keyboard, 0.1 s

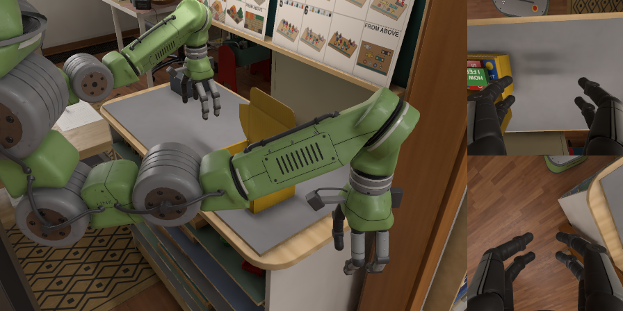R 190 532 483, 0 100 0, -8 0 100, 35, tips 19 -26 147, 18 26 146, -18 25 146, -18 -26 146. L -109 557 1083, 0 100 0, -54 0 84, 106, tips 18 61 147, 18 -61 147, -18 -61 147, -18 61 146. Base. Camera 718, -1 56 83, 100 2 0

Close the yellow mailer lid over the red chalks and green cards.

B 0 0 0.2
